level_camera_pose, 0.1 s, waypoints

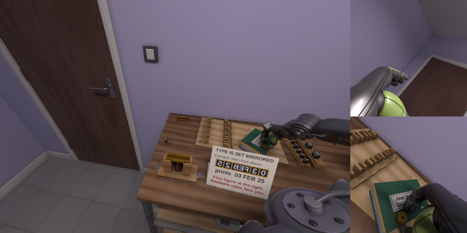R 423 487 452, 0 100 -1, 15 1 99, 29, tips 15 25 124, 24 68 125, 6 69 125, -10 41 64, -22 40 57. L -492 80 -24, 14 -12 98, 92 38 -8, 96, tips 15 12 123, 21 -106 124, 4 -106 125, -13 -107 122, -28 -104 102. Base. Head -33 36. Camera 573, 0 59 81, 100 0 0
R606622363500600499515501599029t500500500i500500500m500500500r500500500l500500500 L377520244514488598592538492096t500500500i500500500m500500500r500500500l500500500 B500500500 E500500

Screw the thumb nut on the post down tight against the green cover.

R606623363501600499516501599020t500509499i499497500m500497499r499500500l501500500 E501500
